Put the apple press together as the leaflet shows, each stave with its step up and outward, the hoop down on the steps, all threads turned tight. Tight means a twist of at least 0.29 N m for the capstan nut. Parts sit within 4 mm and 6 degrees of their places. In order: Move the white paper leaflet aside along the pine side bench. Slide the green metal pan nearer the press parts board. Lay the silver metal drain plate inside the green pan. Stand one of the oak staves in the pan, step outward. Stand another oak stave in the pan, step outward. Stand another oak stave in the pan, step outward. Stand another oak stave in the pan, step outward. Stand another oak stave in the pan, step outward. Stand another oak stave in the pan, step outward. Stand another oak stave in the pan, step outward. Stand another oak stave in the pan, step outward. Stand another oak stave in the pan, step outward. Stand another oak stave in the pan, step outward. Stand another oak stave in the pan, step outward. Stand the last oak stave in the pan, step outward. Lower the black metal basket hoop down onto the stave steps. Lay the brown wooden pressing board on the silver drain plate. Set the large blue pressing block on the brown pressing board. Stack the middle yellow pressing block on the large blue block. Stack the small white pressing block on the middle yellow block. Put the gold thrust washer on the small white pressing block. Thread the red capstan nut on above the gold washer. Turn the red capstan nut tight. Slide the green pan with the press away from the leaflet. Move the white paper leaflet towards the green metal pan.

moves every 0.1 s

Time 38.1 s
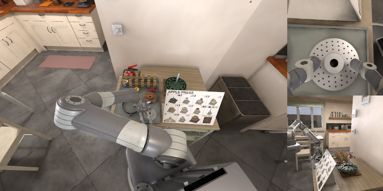C555 R514712358550587497494500400054t500460676i530622660m500538678r470624657e437589296

R500506501e496511498
R500505500t500502500i500502498m500497500e496511497
R500505500t500501500i500503497m500499500e496511496
R500506500t500502500m500497500e497509498
R500506500t500501500i500505496m500501500e499506501
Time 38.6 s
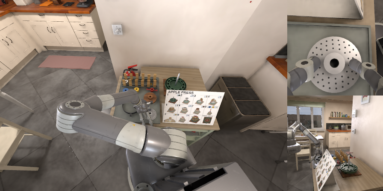C555 R514716358550586497494500400051t500461676i530621661m500536678r470624657e435595295

R501505500i500503497m500499500e499504501
R501505500i500504496m500501500
R500506500i500502498m500499500
R500500500
hold
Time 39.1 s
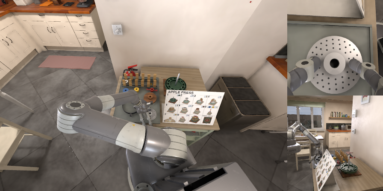C555 R514716358550587497494500400050t500462675i530625656m500535678r470624657e435597295

hold
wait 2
Rm500501500
Rt500503500m500497500
R499501500500499500500t500511500m500488500
R499502500
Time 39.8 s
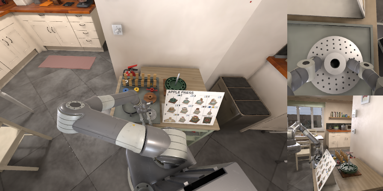C555 R514716358550587498494500400041t500466676i530625656m500530678r470624657e435596295

Rt500502500i500499501m500497499
Rt500508498i500495504m500488496r500496504
Rt500514495i500493506m500477491r500493506
Rt500518494i500493506m500473489r500493506
R500501500i500492506m500474490r500492506
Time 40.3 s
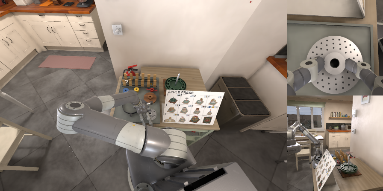C555 R514717358550587498494501400033t500469675i530618662m500526677r470618663e435597295

R500495500t500518495i500492506m500473490r500492506
R500487500i500492506r500492506
R501471500t500513497i500492505m500480494r500492505
R500454500t500507498i500492505m500488497r500492505
R500442500t500509498i500492505m500485496r500492505
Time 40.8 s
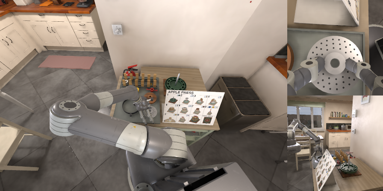C555 R514701358550587498495500400034t500470675i530606670m500527678r470606671e436588291

R501435501t500511497i500492505m500482494r500492505
R503434509499499500500t500513496i500492504m500478492
R506437520t500515495i500495502m500476491e515467497
R510449538500498499500t500517495i500497501m500473490e514478517
R514463552500497499500t500518494i500496501m500472489e512489534
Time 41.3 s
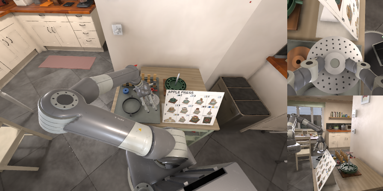C555 R517670370549587499498500400033t500470675i530598675m500526678r470600675e444569287

R517478561500496499500e512500549
R520490565500496499500e514506555
R524496565501496499500
R529497562501495500500
R536496557501494500500
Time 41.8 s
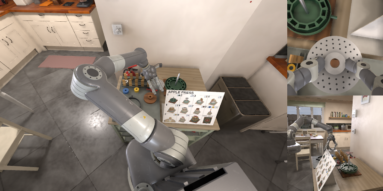C555 R530664404550587502505499400033t500470675i530594676m500526677r470600675e453572316

R544496552502494500500
R550497546502495500500
R556496539502495501500
R560496533501495501500
R562496529501495500500
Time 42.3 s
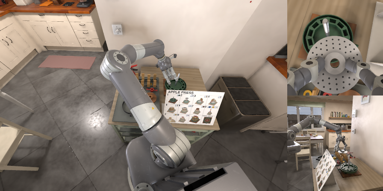C555 R560662426549587506514499401033t500470675i530594676m500526677r470600675e472574340

R559497526502495500500
R555497523502495500500
R539501516
R522505510501498500500
R507505505
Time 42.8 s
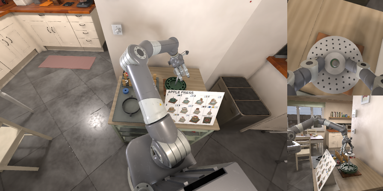C555 R581663435548587509520500402033t500470675i530594676m500526677r470600675e490576353

hold
hold
R498503498501500499500
R497507497501500498500
R498509497
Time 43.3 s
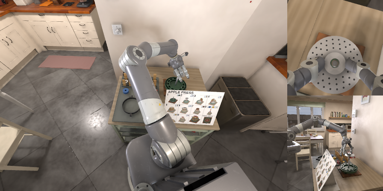C555 R581666435550586511520501402033t500470675i530594676m500526677r470600675e489577353

R499510498
R500512499
R500514500
R500520500
R500526500e502511506
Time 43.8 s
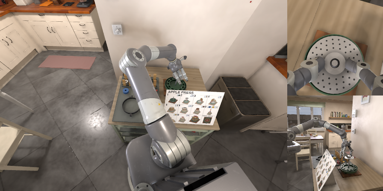C555 R581675435550586511520501402033t500470675i530594676m500526677r470600675e489580354

R500529500499500500500e503513507
R500529500
R499529500
R499530500
R500529500500500500500
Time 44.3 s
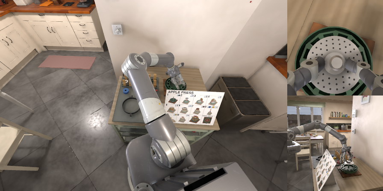C555 R581691435550586510520499402033t500470675i530594676m500526677r470600675e490589358

R500529499499500500500
R500528499
R500524500
R500517500
R500510500
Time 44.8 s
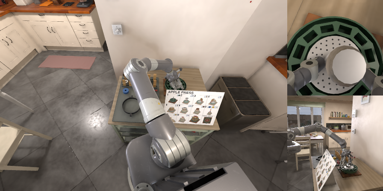C555 R581704435550586509520498402033t500470675i530594676m500526677r470601674e491598361

R499504499
R500503499
R500503499501500500500
hold
R500499500500500500500
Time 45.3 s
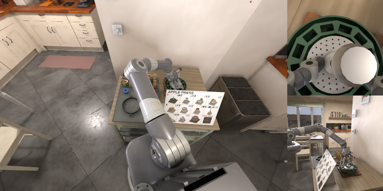C555 R581704435550586507520496402033t500470675i530594676m500526677r470601674e491599361

hold
hold
hold
hold
hold
R500499500500500500500
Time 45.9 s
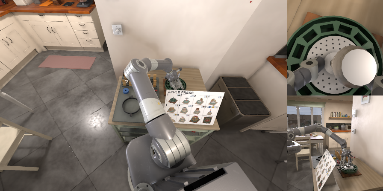C555 R581704435550586507520496402033t500470675i530594676m500526677r470600674e491599361

hold
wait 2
R500500500t500515495m500477492r500500499
Rt500506498m500490497r500499500
Rt500499500m500501500r500501500
Rt500498500m500502500r500498501
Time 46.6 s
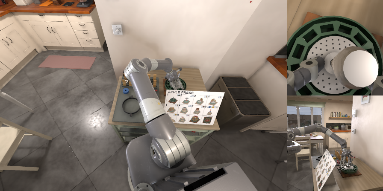C555 R581704435550586507520496402035t500469675i530594676m500527678r470601674e491599361

Rt500497500m500503500r500499501
Rt500496500m500503500
Rt500496500i500512494m500506500r500507496
Rt500496500i500517491r500517488
Ri500521488r500519487
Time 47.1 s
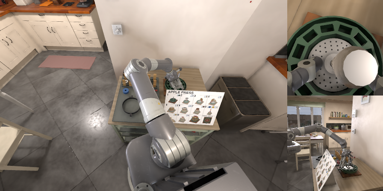C555 R581704435550586507520496402045t500465675i530603672m500533678r470606671e491599361

Ri500515490r500516489
Ri500512491r500511492
R500494499502500500500i500509493
R499487499r500503497
R494471501501496500500i500504497
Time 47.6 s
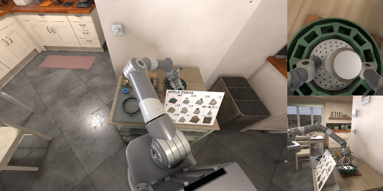C555 R581701435550586508520498402048t500463675i530622659m500535678r470623658e490597361

R487458502500491500500t500501500i500503498m500499500
R469464505499480500500t500503500i500501500m500495499r500499500
R451483509498468500500t500501500i500501500m500499500r500501500
R439496512498461499500t500503500i500499501m500494499r500500501
R438501512498459499500t500501501m500500501r500501499
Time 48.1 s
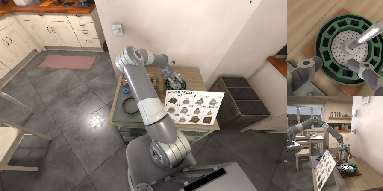C555 R561688439542586528562496421044t500465675i530624658m500532677r470625657e486574350

R438502511498460499500t500503499m500495499r500499501
R439502512498460499500t500501501m500500501r500499500
R438502513498459499500t500503499m500496499
R439501514498458500500t500508498i500497503m500489497r500501499
R439501514499458500500t500500501i500500499m500500501r500505496
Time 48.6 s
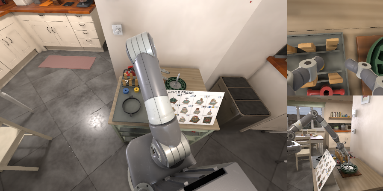C555 R526689446514587547599491488035t500468675i530624658m500526677r470619662e502558346

R439500515500459500500t500505499i500499501m500493499r500503497
R438500515500459499500t500499501i500502498m500504502r500506495
R439501515500458499500t500503499i500501500m500496499r500503497
R439502515499459500500t500500501i500500499m500503501r500505496
R440502516500459500500t500502500i500500499m500496499r500503497e537533524
